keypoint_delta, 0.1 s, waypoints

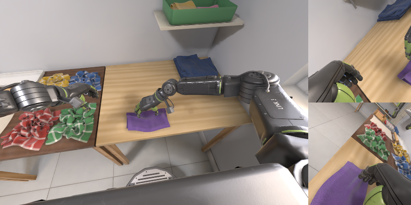R -36 580 337, -4 100 0, -99 -4 -13, 81, tips 15 -1 125, 21 94 126, 4 94 126, -13 95 122, -28 94 107. L -276 430 314, 3 99 10, -21 10 -97, 50, tips 15 -14 125, 21 -80 126, 4 -79 125, -13 -80 122, -28 -82 109. Base. Head -8 54. Camera 1430, 0 81 59, 100 0 0

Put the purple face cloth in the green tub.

R501516499495499499504499500t500500500i500500500m500500500r500500500l500501500 L500500501500500494500500503t500500500i499500499m500499500r500500500l500500500 B500500500 E499499
